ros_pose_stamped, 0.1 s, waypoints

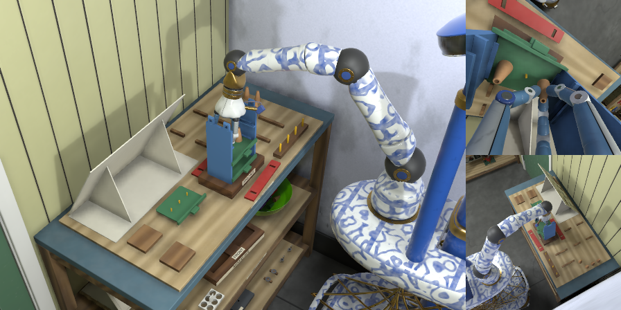R 568 152 183, 0 22 -97, 0 97 22, 11, tips 0 -14 146, 12 7 147, -11 6 147. Base. Camera -161 1246 1290, 40 -63 -67, -84 -54 0
pose: {position: {x: 0.5676, y: 0.1523, z: 0.1833}, orientation: {x: -0.001, y: -0.994, z: -0.113, w: 0.001}}
gripper: {position: 0.0109}
thumb: {thumb_x: 0.0000, thumb_y: -0.0136, thumb_z: 0.1463}
index: {index_x: 0.0119, index_y: 0.0069, index_z: 0.1465}
middle: {middle_x: -0.0114, middle_y: 0.0062, middle_z: 0.1470}
base: {forward: 0.0000, left: 0.0000, turn_left: 0.000}

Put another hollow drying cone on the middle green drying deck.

pose: {position: {x: 0.5685, y: 0.1536, z: 0.1793}, orientation: {x: -0.001, y: -0.994, z: -0.113, w: 0.001}}
gripper: {position: 0.0000}
thumb: {thumb_x: 0.0000, thumb_y: -0.0081, thumb_z: 0.1436}
index: {index_x: 0.0051, index_y: 0.0044, index_z: 0.1435}
middle: {middle_x: -0.0039, middle_y: 0.0017, middle_z: 0.1431}
